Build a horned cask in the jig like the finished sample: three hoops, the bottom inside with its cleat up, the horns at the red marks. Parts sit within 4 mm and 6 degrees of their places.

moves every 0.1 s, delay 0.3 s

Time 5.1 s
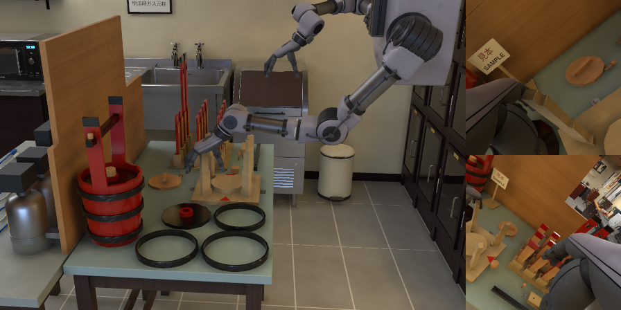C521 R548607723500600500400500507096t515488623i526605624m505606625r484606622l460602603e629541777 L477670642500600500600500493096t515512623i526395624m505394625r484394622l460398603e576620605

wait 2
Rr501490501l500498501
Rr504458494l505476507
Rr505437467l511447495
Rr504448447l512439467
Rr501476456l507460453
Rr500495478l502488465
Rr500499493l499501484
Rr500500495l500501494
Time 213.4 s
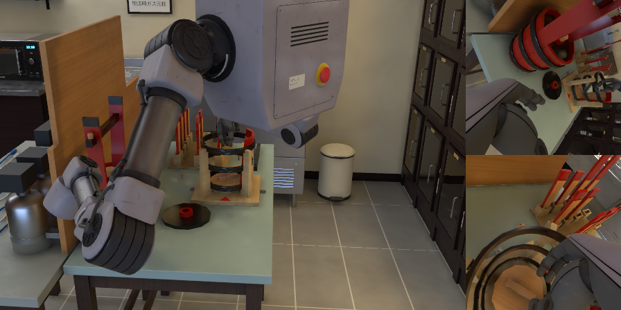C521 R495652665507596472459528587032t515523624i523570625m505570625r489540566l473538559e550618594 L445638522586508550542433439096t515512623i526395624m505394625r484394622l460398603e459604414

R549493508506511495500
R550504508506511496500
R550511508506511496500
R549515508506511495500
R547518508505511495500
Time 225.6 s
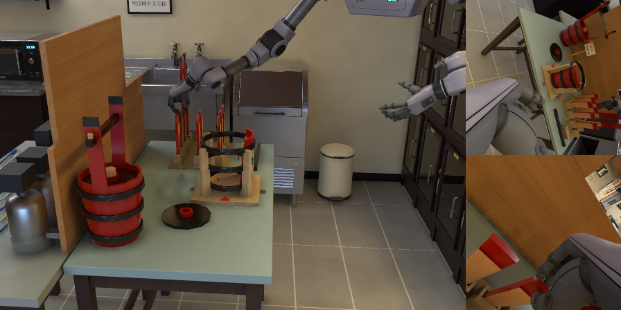C521 R444649745502597526400500507012t515531624i521557626m505560625r489540566l473538559e541583764 L636610658440508580556433549096t515512623i526395624m505394625r484394622l460398603e742576685

Ri500500499m500495500
Rt502517494i499489496m500494496r500500499l500500499
Rt504532486i498482493m500488492r500500497l500500497
R500492500t506542478i498477489m500484488
R500476500t506540479m500484490r500500497
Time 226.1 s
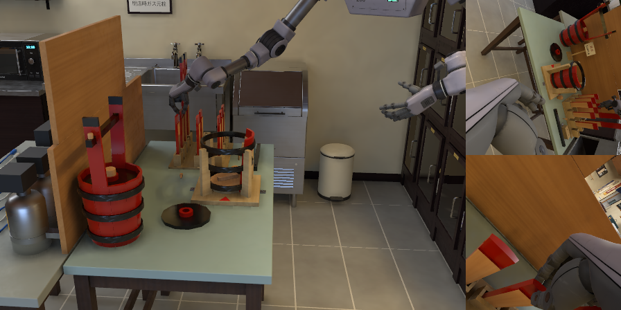C521 R444649745502597526400500507007t514532625i521554625m505554626r489540566l473538559e541583764 L636610658441508580556433549096t515512623i526395624m505394625r484394622l460398603e742576685

R500460499i498477489r500500497l500500498
R501452497l500500498
R504451489r500500497l500500498
R508456478r500501497l500501498
R512462467500496499500
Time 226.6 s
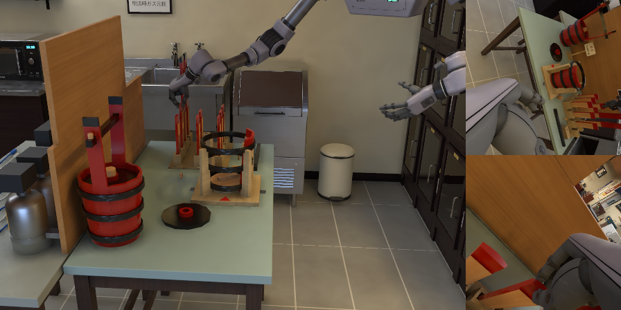C521 R444640745501597526400499507003t514535624i521553626m505553625r489540562l473538556e540582769 L636610658441508580556433549096t515512623i526395624m505394625r484394622l460398603e742576685

R515466460500488499500m500483490r500501498l500501498
R517471457501481498500
R518476456501477498500r500501498l500501498
R519479454500475498500
R520481455500474497500
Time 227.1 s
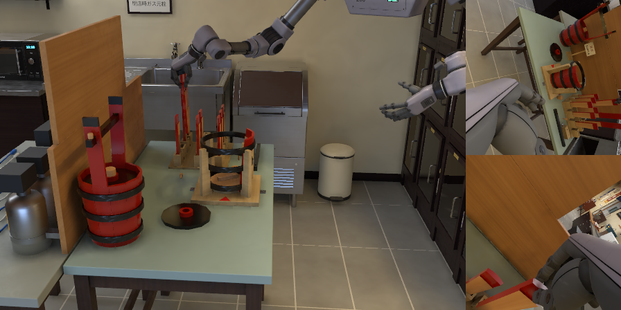C521 R450617732499597526400500499003t514535624i521553626m505553625r488541558l473538553e539581769 L636610658441508580556433549096t515512623i526395624m505394625r484394622l460398603e742576685

R520482454500473498500
R521483453500473498500
R522485452500473498500
R521486453501474498500
R522487455501474498500
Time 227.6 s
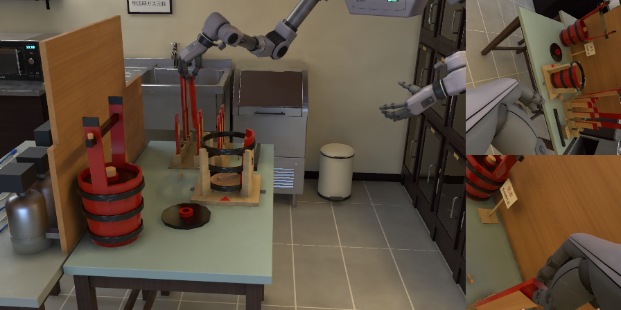C521 R460605708490596525412503453003t514535624i521553626m505553625r488542556l472539551e543584760 L636610658441508580556433549096t515512623i526395624m505394625r484394622l460398603e742576685

R523488454501473498500
R524489454501473499500
R525489454501473499500
R525490455501474499500
R525492456502474499500t508539480r500501500l500501499
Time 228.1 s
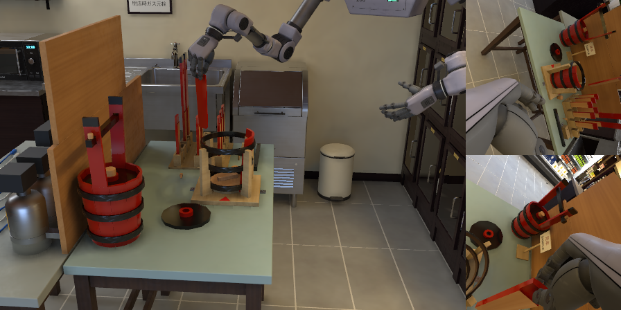C521 R473598682482596520446507416003t514535624i521553626m505553625r488542556l472539551e547584742 L636610658440508580556433549096t515512623i526395624m505394625r484394622l460398603e742576685

R528492456502474499500
R530493458501474499500
R532494460501474500500
R535495463501474500500
R536497472501476500500
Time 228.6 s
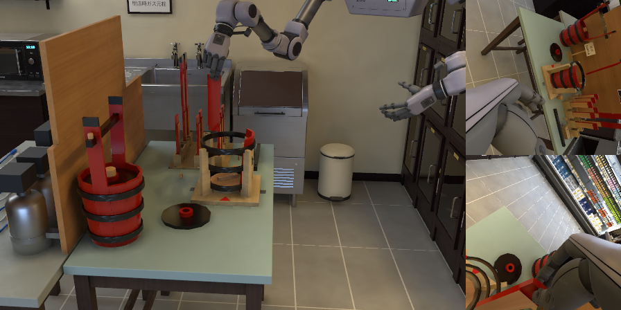C521 R487593657475596512494511401003t514535624i521553626m505553625r488543556l472540551e552578723 L636610658440508580556433549096t515512623i526395624m505394625r484394622l460398603e742576685

R533500487501480500500
R524502498501487500500
R511502501
hold
hold
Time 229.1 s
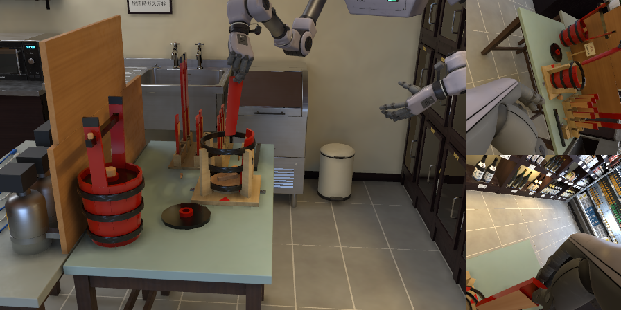C521 R506591640471596501539513409003t514535624i521553626m505553625r488543556l472540550e560574711 L636610658441508580556433549096t515512623i526395624m505394625r484394622l460398603e742576685

hold
R498502500500499498500
R497504501499499496500
R497504502498500496500
R498507502498500496500
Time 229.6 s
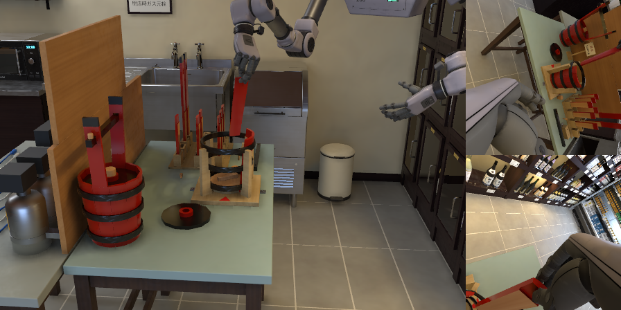C521 R509591641471596500543513411003t514535624i521553626m505553625r488543556l472540550e561575711 L636610658441508580556433549096t515512623i526395624m505394625r484394622l460398603e742576685

R498519502
R498533503
R499544504
R498550504
R498552505499499500500
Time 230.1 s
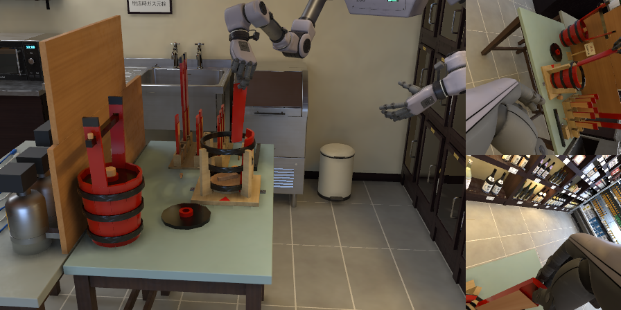C521 R508598641477597498544509411003t514535624i521553626m505553625r488543556l472540550e558576714 L636610658440508580556433549096t515512623i526395624m505394625r484394622l460398603e742576685

R498550505
R498546504499500500500
R498542504
R499533503499500500500
R500523502
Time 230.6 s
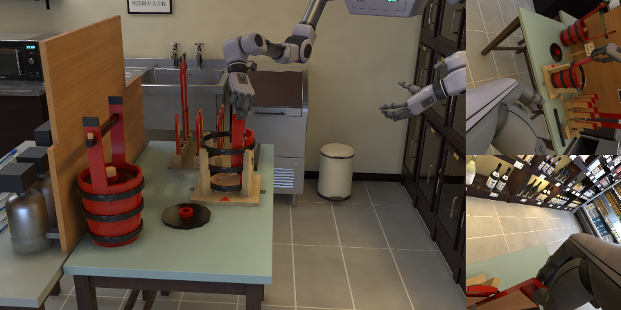C521 R507625644478598498545508411003t514535624i521553626m505553625r488543556l472540550e560582720 L636610658441508580556433549096t515512623i526395624m505394625r484394622l460398603e742576685

R500512501498500500500
R500504501497500499500
Rt508538480i498476488
R500500500498500500500
R500504500
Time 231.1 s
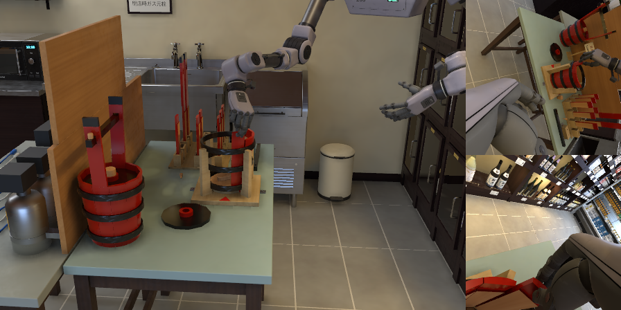C521 R506639645479598495545505411003t514535624i521553626m505553625r488543556l472540550e560583722 L636610658440508580556433549096t515512623i526395624m505394625r484394622l460398603e742576685

R500509502
R500513501501500500500
R500516501502500501500
R500515501502500501500
R501512501
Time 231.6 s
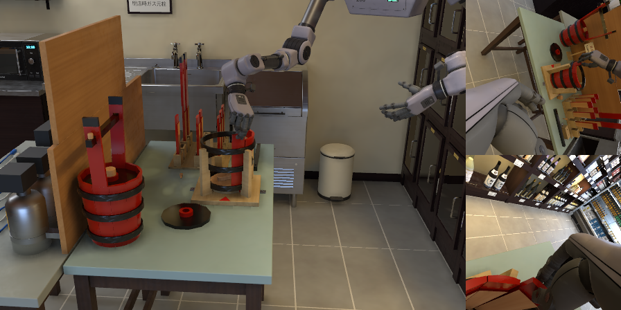C521 R506642645479598493545503411003t515535624i521553626m505553625r488543556l472540550e560584724 L636610658440508580556433549096t515512623i526395624m505394625r484394622l460398603e742576685

R500506501
R500502500
hold
hold
R501501500501500500500t505530487i498481491m500488493
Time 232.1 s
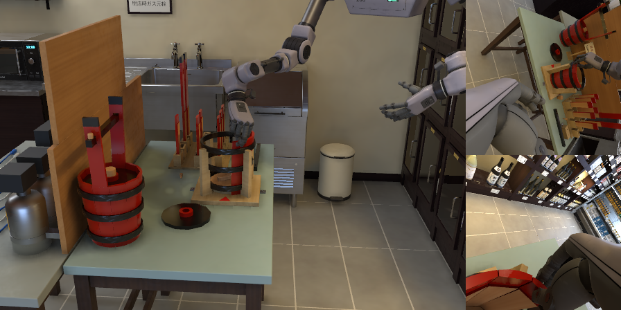C521 R506647646478598495545506411003t515535624i521553626m505553625r488543556l472540550e560583723 L636610658440508580556433549096t515512623i526395624m505394625r484394622l460398603e742576685

R501501499t502511497i499493498m500496498
R501501498t500499500i500501500m500501500
R501501499
R501501499i500501500m500501500
R501498499t500500499i500501500m500501500
R501487498t501498500i500503500m500503500
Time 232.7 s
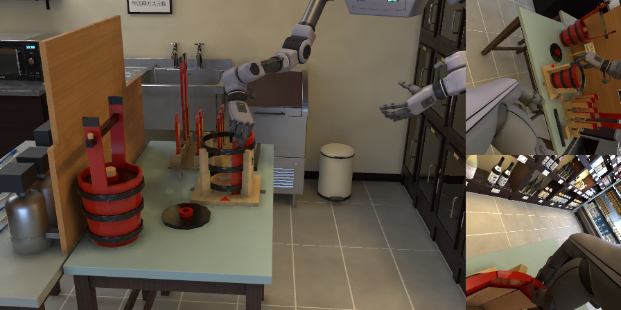C521 R507647645478598496545506411005t515534625i521554627m505554625r488543556l472540550e560582722 L636610658440508580556433549096t515512623i526395624m505394625r484394622l460398603e742576685

R501476498t501495499i501507499m500507500r500499503l500499503
R500473503500498500500t501492500i501512499m500510500r500498506l501498505
R497476512500495500500t500491500i501513499m500511500r500497507l501497506
R492485529499489500500i501510500m500509500r500498506l500498505
R488493545499483500500t500498500r500499504l500499504
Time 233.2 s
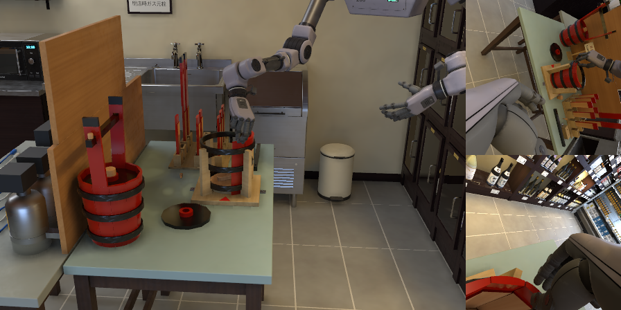C521 R507642645478597496545506411012t515530624i521557626m505558625r488543556l472540551e561583722 L636610658440508580556433549096t515512623i526395624m505394625r484394622l460398603e742576685

R485498554499481499500t500501500r500500503
R484500556498480499500
R485502554498480499500
R486503555499480499500l500500501
R485503555499481499500
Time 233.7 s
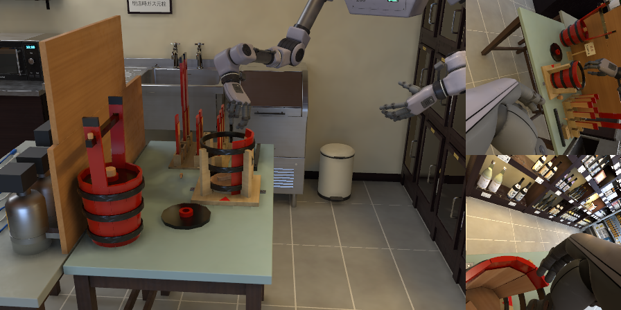C521 R502635662479597489565505424033t515522624i523571625m505570625r489540565l473537559e554586737 L636610658441509580556433549096t515512623i526395624m505394625r484394622l460398603e742576685

R484504554499481499500
R484504555499480499500
R484505556499480498500
R485506554499481498500
R486507551499481499500
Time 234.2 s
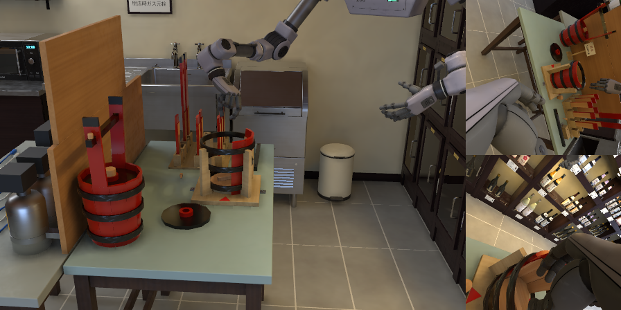C521 R494636691486597480588503452032t515523624i523571625m505570625r489540566l473537560e541583758 L636610658440509580556433549096t515512623i526395624m505394625r484394622l460398603e742576685

R488508544500484499500
R491508532500488499500
R495506517500493500500
hold
R500500500
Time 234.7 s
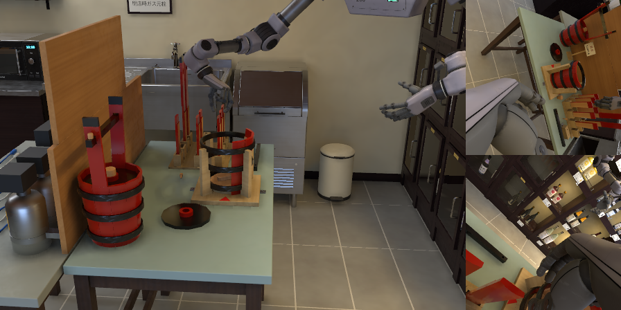C521 R486639720496597474599500486032t515523624i523571625m505570625r489540566l473537560e533576767 L636610658440508580556433549096t515512623i526395624m505394625r484394622l460398603e742576685

R500500499501500500500
R500500500
R500501500t500501500i500498500m500499500
R500509501t500504500i499494500m500495500
R500517500
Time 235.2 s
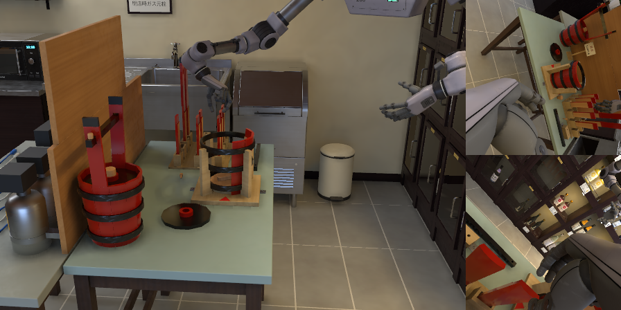C521 R485641724498597474600500493032t515523624i523571625m505570625r489540566l473537560e532575766 L636610658440508580556433549096t515512623i526395624m505394625r484394622l460398603e742576685

R501519499t500504500i499494500m500495500
R501517499t500504500i499494500m500495500
R500510500i499494500m500495500
Rt500503500i499494500m500495500
Rt500504500i499494499m500495500
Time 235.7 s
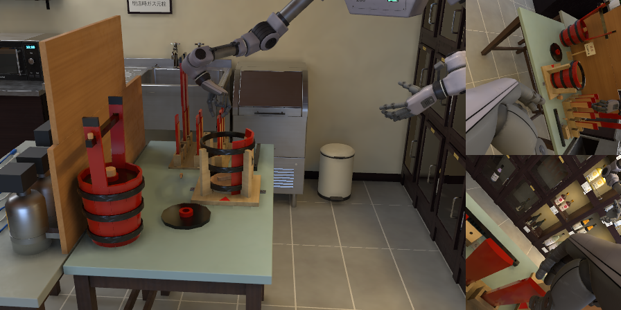C521 R485647724499597474600500493023t515527624i522565626m505565625r489540566l473537560e532575762 L636610658440508580556433549096t515512623i526395624m505394625r484394622l460398603e742576685

Ri499494499m500495500
Rt500504500i499494500m500495500
Rt500502500i500499500m500495500
Rt500499500i500501500m500495500
Rt500507498i500495498m500498498
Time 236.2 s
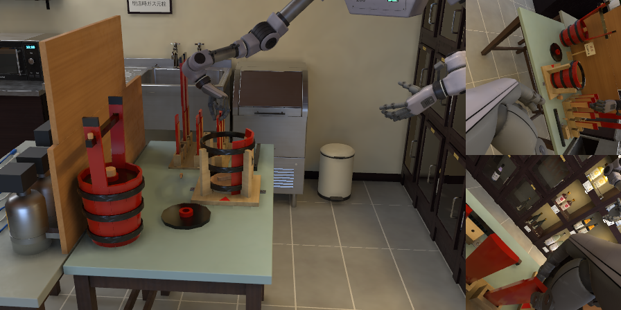C521 R485649724498597474600500493009t515532624i521556625m505558625r489540566l473537560e532575759 L636610658440508580556433549096t515512623i526395624m505394625r484394622l460398603e742576685

Rt502523492i499487496m500492495r500500498l500501498
Rt504536484i498480492m500486491r500500497l500500497
Rt506539480i498479490m500483490
Rt506539480i498478489m500482490r500500497l500500498
R499493500i498477489r500500497l500500498
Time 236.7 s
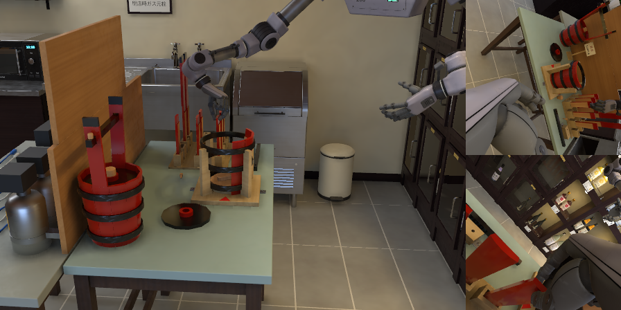C521 R485649724498597474600500493006t515533624i521554626m505554625r489540566l473537559e532575760 L636610658440508580556433549096t515512623i526395624m505394625r484394622l460398603e742576685

R499477500l500500498
R499464500499503500500r500500497l500500498
R500460499499509500500
R502461497499515499500r500501497l500501498
R506466493499522498500
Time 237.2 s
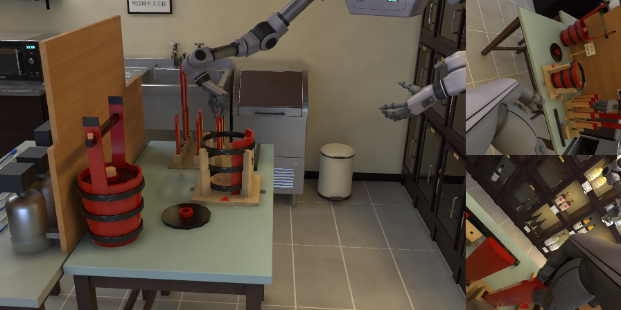C521 R485645724498597475600500493003t514535624i521553626m505553625r489540561l473537555e532575763 L636610658441509580556433549096t515512623i526395624m505394625r484394622l460398603e742576685

R509471490499527498500
R510473487498529497500r500501498l500501498
R511474485497529497500
R512475483498529498500
R513477483498529498500
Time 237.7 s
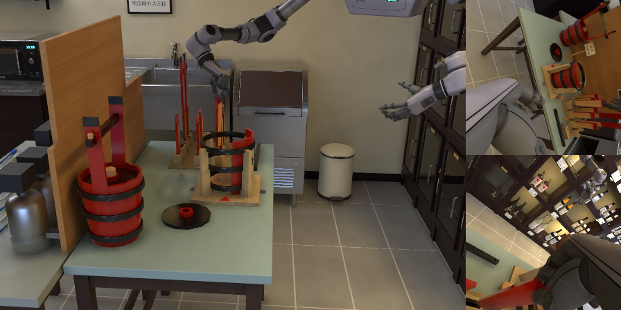C521 R487626721491597476592500461003t514535624i521553626m505553625r488541557l473538553e531570787 L636610658441509580556433549096t515512623i526395624m505394625r484394622l460398603e742576685

R513478482497529499500r500501500l500501499
R512480483497527499500
R512482482497524499500
R512483483497523499500
R513483482497524500500
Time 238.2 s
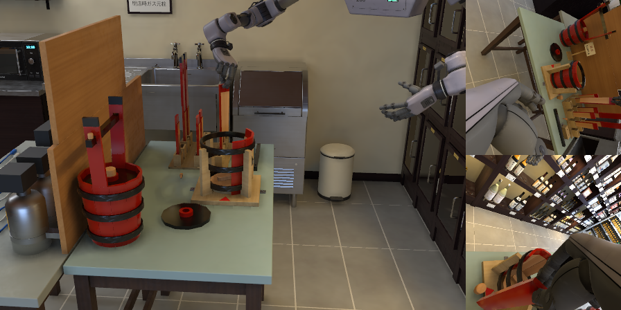C521 R493613713482597482558496419003t514535624i521553626m505553625r488542556l472539551e531556806 L636610658441508580556433549096t515512623i526395624m505394625r484394622l460398603e742576685

R513483481497525500500
R514482480497527500500
R514482479498528501500
R514482479498528501500
R514483479498527501500
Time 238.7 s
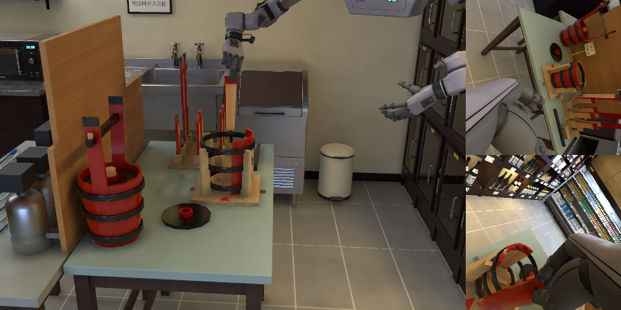C521 R500603704476596488516491402003t514535624i521553626m505553625r488543556l472540550e537561809 L636610658441508580556433549096t515512623i526395624m505394625r484394622l460398603e742576685

R513485480499526501500
R514488480499525500500
R513492482500522500500
R510496487501515500500
R505498493t508538480i498477488
